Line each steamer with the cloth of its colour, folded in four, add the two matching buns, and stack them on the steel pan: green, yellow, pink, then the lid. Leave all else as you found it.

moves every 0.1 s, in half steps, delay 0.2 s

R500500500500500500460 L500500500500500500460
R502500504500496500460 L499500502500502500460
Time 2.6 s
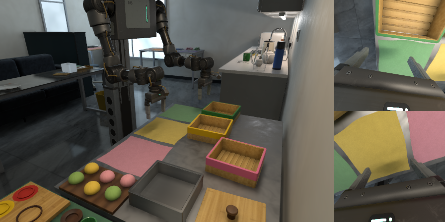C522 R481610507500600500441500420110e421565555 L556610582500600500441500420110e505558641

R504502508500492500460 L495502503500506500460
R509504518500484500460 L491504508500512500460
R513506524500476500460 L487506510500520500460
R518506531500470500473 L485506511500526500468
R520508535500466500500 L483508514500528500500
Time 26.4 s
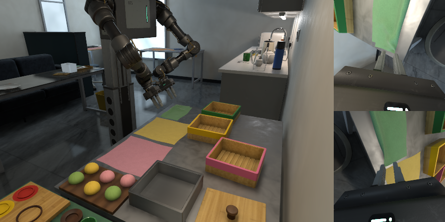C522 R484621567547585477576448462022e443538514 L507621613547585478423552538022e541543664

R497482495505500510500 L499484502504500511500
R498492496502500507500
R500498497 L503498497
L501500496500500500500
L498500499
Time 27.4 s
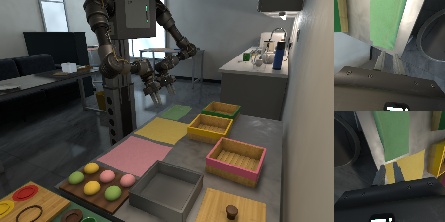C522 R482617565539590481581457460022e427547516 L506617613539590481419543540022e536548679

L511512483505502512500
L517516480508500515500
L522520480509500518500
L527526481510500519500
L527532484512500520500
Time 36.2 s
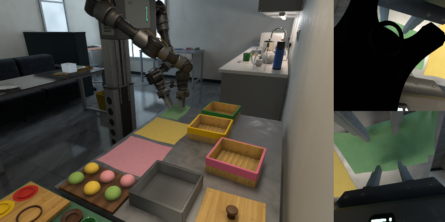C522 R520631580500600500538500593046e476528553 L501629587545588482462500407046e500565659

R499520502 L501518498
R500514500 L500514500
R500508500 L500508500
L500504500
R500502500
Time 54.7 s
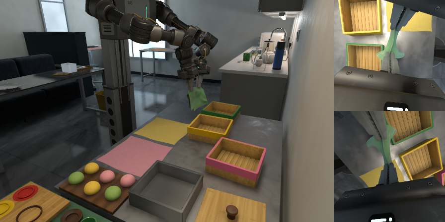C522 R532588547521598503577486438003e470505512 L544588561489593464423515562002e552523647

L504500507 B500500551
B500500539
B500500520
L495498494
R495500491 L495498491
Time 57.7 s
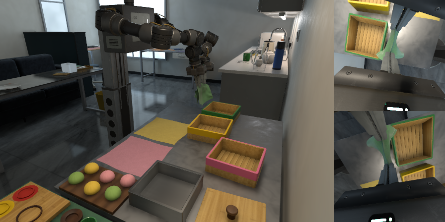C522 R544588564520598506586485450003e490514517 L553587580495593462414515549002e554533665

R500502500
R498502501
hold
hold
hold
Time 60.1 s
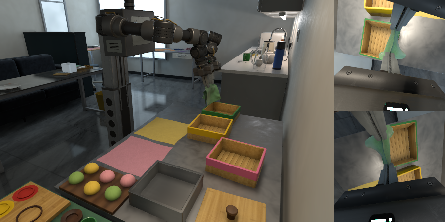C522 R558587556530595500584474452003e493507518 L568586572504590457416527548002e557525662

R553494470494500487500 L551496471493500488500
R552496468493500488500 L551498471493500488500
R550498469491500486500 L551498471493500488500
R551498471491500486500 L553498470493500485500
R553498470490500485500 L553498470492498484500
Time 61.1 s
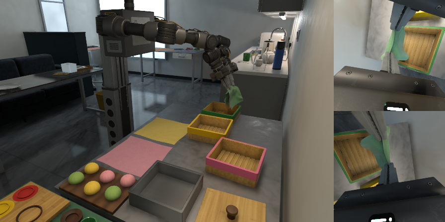C522 R587586540553584487574448458003e496510525 L596586556525580445426553542002e554524651

R551506471489500483500 L550504469490498485500
R547508472492500484500 L547508472492498484500
R542512476493500485500 L545510473492500484500
R538520477493500485500 L539522476491500486500
R533530481493500488500 L533532481493498488500
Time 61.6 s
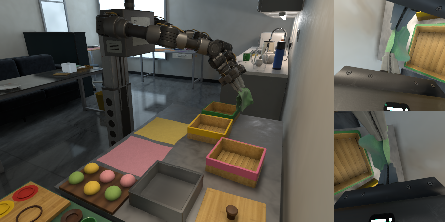C522 R601588532565574480565433463003e498515532 L611588548537570438436567537002e550525642

R524530485495500491500 L521536488
R515520493498500494500 L515522493498500494500
R506510498497500497500 L508504494
R500504500e502504512 L503496497e483498483
hold
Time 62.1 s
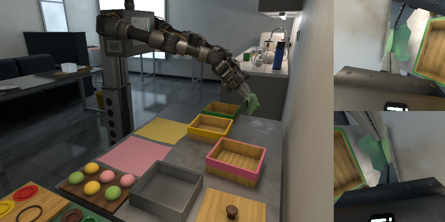C522 R606593529569569478561428466003e499523540 L615593545540565436439571535002e540527626

hold
hold
hold
hold
hold
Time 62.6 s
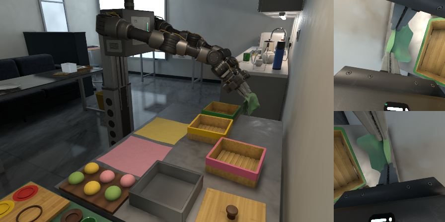C522 R606593529569569478561428466003e500523542 L615593545540566436439571535002e538527625

hold
hold
hold
hold
hold
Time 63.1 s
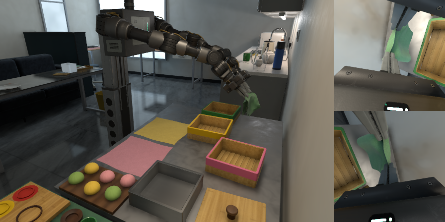C522 R606593529569569478561428466003e500523542 L615593545540566436439571535002e538527625

hold
hold
hold
hold
hold
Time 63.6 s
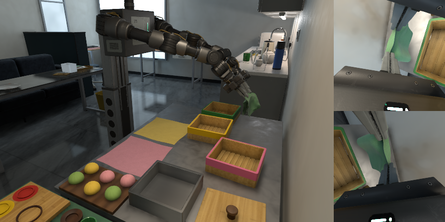C522 R606593529569569478561428466003e500523542 L615593545540566436439571535002e538527625

hold
hold
hold
hold
hold
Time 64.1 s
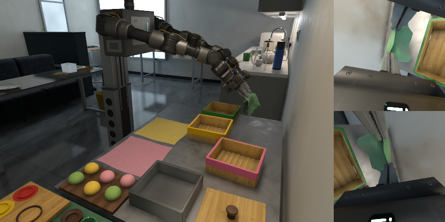C522 R606593529569569478561428466003e500523542 L615593545540566436439571535002e538527625

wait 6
R500504500 L500506500
R498512501 L500512500
R497522503e501518517 L498522501
R494528502501502502500 L497530503
R491530505e497520525 L488536505501500502500
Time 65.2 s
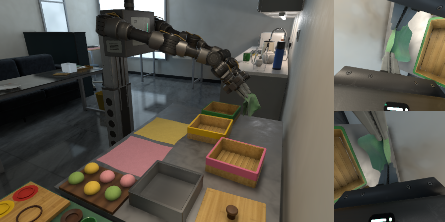C522 R606597529569569478561429465003e499525543 L616595545541565436439572535002e538529625

R488532507501500502500 L485538507
R485526510503500503500 L486526509501500504500e514496517
R480524511505500506500 L480526514504500507500e527484524
R475520513505500509500 L476520515505500509500e538476534
R470518517506500511500 L470518517505500509500e539478541
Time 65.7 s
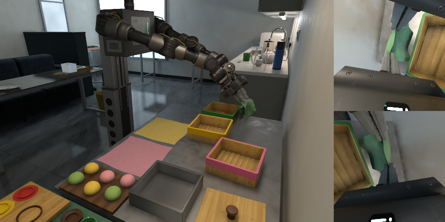C522 R602604531567572479563431463003e498529545 L612603547539568437437569536002e539532628

R468516518506500511500 L468514518506500508500
R468514518506500511500 L467512519506500511500
R467514519506500511500 L467514519507500512500
R468514518506500511500 L468516518507500512500
R470514517507500512500 L470516517507500512500
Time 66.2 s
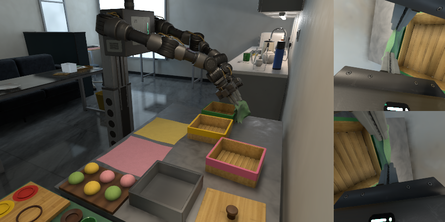C522 R594608536559579483569439460003e497527537 L603608552532574441431561539002e547527637

R468516518507500512500 L470516520507500512500
R470516520507500512500 L470514520507500512500
R470518517507500512500 L471516518507500512500
R470518517509500514500 L471518516507500512500
R470520517507500515500 L470522517507502515500
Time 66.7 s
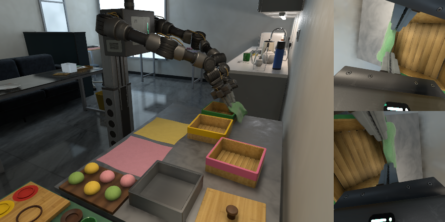C522 R586612540551585488575450456003e496527534 L595612557524581446425551542002e549525641

R473520514507500515500 L471522516507502515500
R476520515507500512500 L474522516507500512500
R480516514505500509500 L480516511506500508500
R485512507504500507500 L486510509505500506500
L493504504
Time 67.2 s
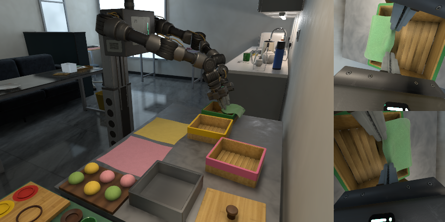C522 R579618544541591493580461454003e496529536 L589617560515586451420539545002e549527641

R497502500 L498502501
hold
hold
hold
hold
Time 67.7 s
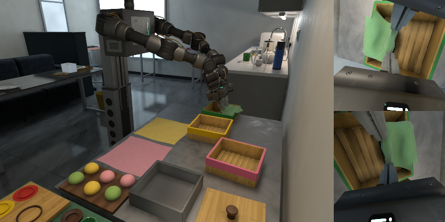C522 R579618545539592494580463453003e496529537 L588618561513587452419538546002e549527640

hold
hold
R495500504501500502500 L497500503501500502500
R491502505 L491502505503500503500
R485504507504498505500 L484506508502500506500
R479508512505498506500 L479508512504500507500
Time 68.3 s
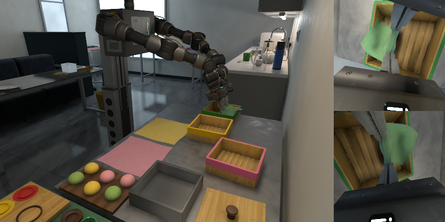C522 R578619545538592495581464453003e496529536 L587618561513587452419537546002e549527641

R477510516505500506500 L477510513505500509500
R476512515505500509500 L477510513505500509500
R477512513505500509500 L476514515505500509500
R477514513505500509500 L477514513505500509500
R477516513505500509500 L477516513506500508500
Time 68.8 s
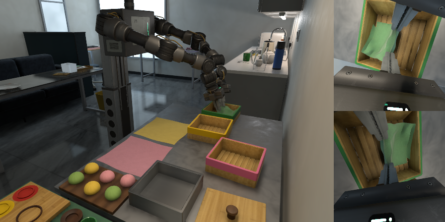C522 R573621548533594499583470452003e495530535 L582621564506589456417529547002e549527642

R479516512506500508500 L479516512506500508500
R479518512506500508500 L479518512505500509500
R480520511505500509500 L480518511505500509500
R483520511504498507500 L482520510504500507500
R485518510504498507500 L485520510505500506500
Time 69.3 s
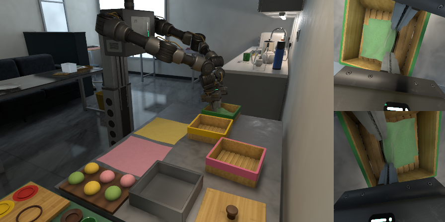C522 R567626551526597503585479451003e495533538 L576625568499592460415520548002e548530642

R487514506502500506500 L488516507504500505500
R491510505503500503500 L493510504503500503500
R496506501501500502500 L497504503
hold
hold
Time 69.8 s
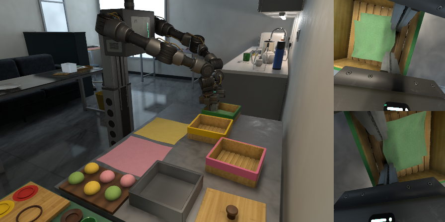C522 R564630553521598506586485451003e495535540 L573629569495593462414515549002e547532640

hold
hold
R499498498501500502512 L500500500501500502513
hold
R500500500502500506500 L500500500502502506500
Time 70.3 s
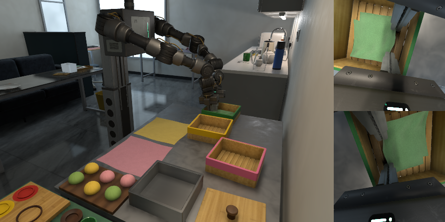C522 R564630553520598506586485451003e495534541 L573629569495593463414515549002e546532640

R498502501504500507500 L500500500504502507500
R495506504505502509500e518500566 L500500500504500507500
R497500500505502509500 L498500501505500506500
R506490501 L497498500505500506500
R506492501500500503500e503494510
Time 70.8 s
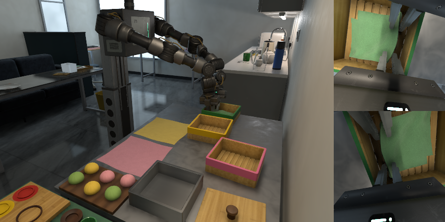C522 R563631553514599510586493450015e498534554 L573629569489593466414508550015e543533634

R499500498e501496494 L500500500
Re499498496
hold
hold
hold
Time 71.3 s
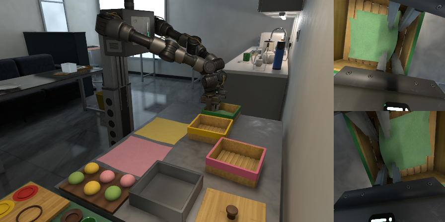C522 R564629553513599510586494450015e499534555 L573629569488593467414506550015e541533632

hold
R498496501e501494486 L500494500
R498490501e501486473 L498488501
R498480501e501478460 L498480501
R497474503e500474453 L497472500498500501500
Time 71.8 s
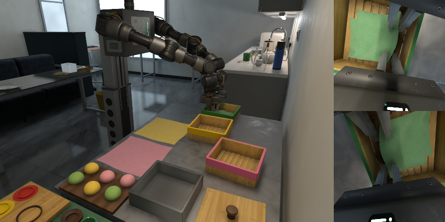C522 R563629553513599510586494450015e499532552 L573628570488593467413506550015e542532633

R496468501 L497466503
R496466501 L496464501
R498462501 L497464503
R497464503 L497466503
R497464503 L498466501e517468512
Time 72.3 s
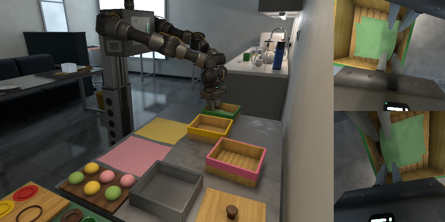C522 R563619554513599509586494450015e499525541 L572619570487593466413506550015e548525639

R496466501 L498466501e516466513
R496468501 L495466504502500499500e516474513
R493470501502498499500 L494470505e513478515
R490470500 L495472509503500497500e511478520
R486472499499500498500 L494472515502500496500e517478524
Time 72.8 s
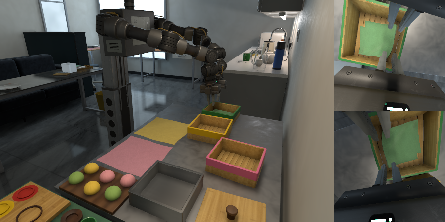C522 R562612554513599510587493451015e498519534 L571611571488594467413506550015e553518643

R480474498 L492470519502500496500
R476474496499500498500 L491474523502500496500
R473474496499500496500 L491476523502500496500
R473478496 L491478523503500497500
R477486498 L491484518503500497500
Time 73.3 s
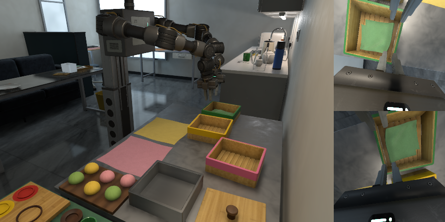C522 R556604553516598508586490451015e494515523 L569603576492595469414509549015e557512651

R486492499500500500500 L495490512
R494496499
hold
L498500501
hold
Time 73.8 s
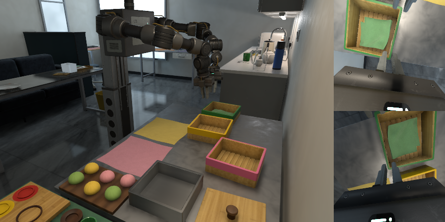C522 R553602553516598508586490450015e492514519 L568601579493595470414510549015e558510654

hold
R488504505498500501529 L495504507502500499529
R476508509500502503500 L487508516503502497500
R458514519498504504500 L473514530506504498500
R442518527497506505500 L462520539510506497500
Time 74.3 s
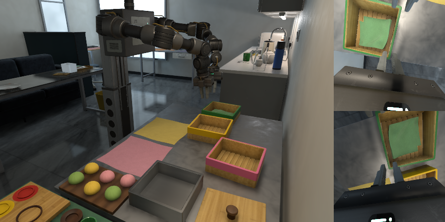C522 R551603553515599508586491450034e492515518 L567602580494595471414510550015e558510655

R432522530498508507500 L456524547513506497500
R430522529498508507500 L455524550513506497500
R430524531498508507500 L457524548512506495500e503502513
R430524531498508507500e496516501 L454524548512506495500e502502506
R430524531496508508500e504504507 L454524548513508497500
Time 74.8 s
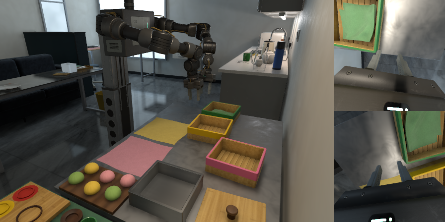C522 R532609562510599504583494444044e488520515 L555609593496598482417507556044e559512659

R429524530496506508500e505502509 L455524550513508497500
R430524531498506507500e502512509 L455526550513506497500
R429524533499508508500e505510512 L455526550513506497500
R432524530499508508500e510504518 L456524547512506495500
R436520526498506507500 L460520543512506495500
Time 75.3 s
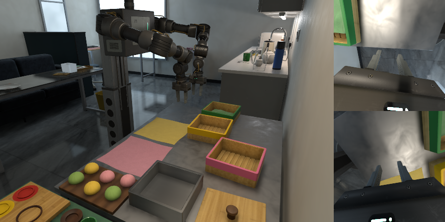C522 R515615569504600502579498439044e489523517 L544615605498600493421503561044e559514660

R452516521497504505500 L470516533510506497500
R470510514498504504500 L481510521
R485504507 L489504509
R496502501
L500500500
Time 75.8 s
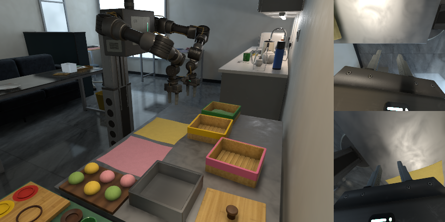C522 R504619574500600500577500436044e490525520 L537619612500600499423501564044e559516659

hold
R500498500
R500488500e503486500 L500490500e499488496
R500472500e503470500 L500472500e499472496
R500458500e500460500 L500456500e500458497
R498452501e500454500 L498450501e500454500
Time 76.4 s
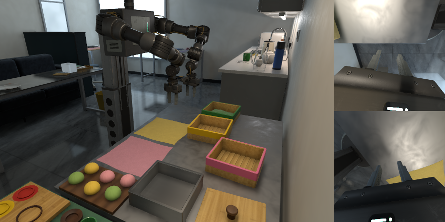C522 R504616574500600500577500436044e490522520 L537616612500600499423501564044e559514659

R498452501e500454500 L498454501e499456498
R500460500e498460501 L500462500e497460497
R500478500e498474501 L500478500
L500492500
hold
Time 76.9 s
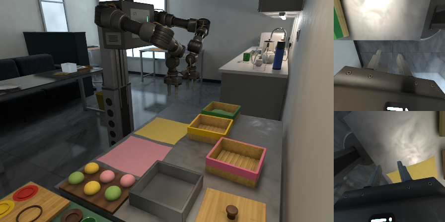C522 R504605574500600500577500436044e490512521 L537606612500600499423501564044e559503659

hold
hold
hold
B500500498
B500500494
B500500486
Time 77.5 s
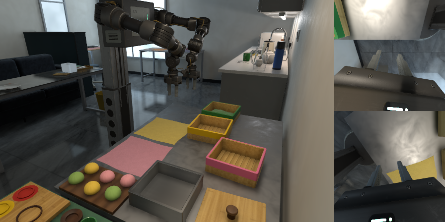C522 R504605574500600500577500436044e490512520 L537605612500600499423501564044e559503659

B500500478
R497500497 B500500471
L497500497 B500500465
B500500457
B500500451
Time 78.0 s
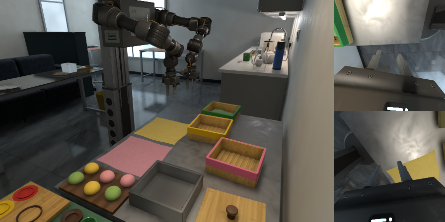C522 R500605568500600500572500430044e480512515 L535605604500600499428501570044e560503647

B500500445
L500498497 B500500441
B500500435
R498498499 B500500430
B500500427
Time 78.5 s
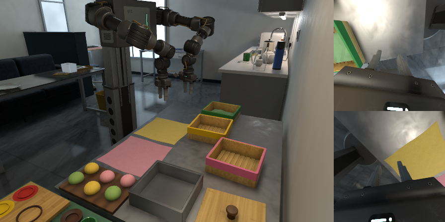C522 R483605553500600500554500416044e454512506 L526605579500600499446501584044e560503618

B500500424
B500500420
B500500417
B500500416
L498500499501502498500 B500500415
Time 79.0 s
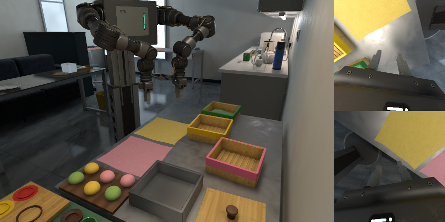C522 R461605540500600500531500405044e416511502 L509605555500600499469501595044e551503579

B500500416
L498500502500500500500 B500500416
R500500502 B500500416
B500500418
B500500420
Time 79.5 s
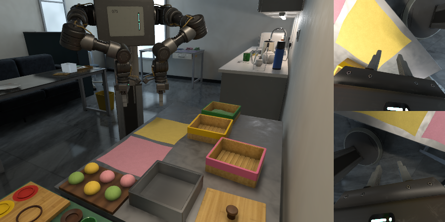C522 R430605533500600500499500400044e376511511 L481605532500600500501500600044e527503542

B500500423
B500500427
B500500432
L502498501 B500500436
B500500442
